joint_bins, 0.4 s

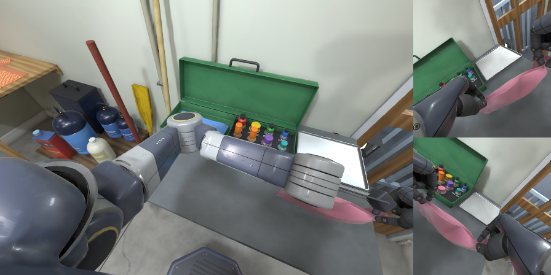R joints 82 38 -48 124 58 -104 4, 378 -318 146, -1 16 -99, 100 8 0, 0, tips 14 37 124, 17 52 125, 7 44 67, -10 42 59, -22 41 53. L joints -7 71 -75 103 36 -103 92, 380 -134 144, -3 -15 -99, -100 9 1, 0, tips 16 -50 123, 15 -64 125, 6 -45 63, -10 -43 56, -22 -42 51. Torso joints 610. Base. Head 22 50. Camera 104 26 587, 59 24 -77, 38 -93 0

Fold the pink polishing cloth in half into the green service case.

105 133 108 150 112 130 175 0 128 128 128 128 128 128 128 128 128 128 128 128 128 128 128 167 121 128 164 132 122 118 0 128 128 128 128 128 128 128 128 128 128 128 128 128 128 128 128 128 128 128 128 128
